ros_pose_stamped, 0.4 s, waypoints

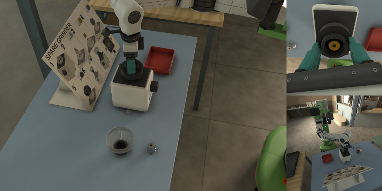R 847 374 209, 0 0 -100, 46 -89 0, 65. Camera 424 1096 981, 30 -58 -75, -89 -46 0
pose: {position: {x: 0.8471, y: 0.3745, z: 0.2086}, orientation: {x: 0.971, y: 0.238, z: -0.002, w: 0.000}}
gripper: {position: 0.0645}

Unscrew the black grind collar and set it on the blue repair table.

pose: {position: {x: 0.8469, y: 0.3748, z: 0.2088}, orientation: {x: 0.978, y: -0.211, z: 0.002, w: 0.002}}
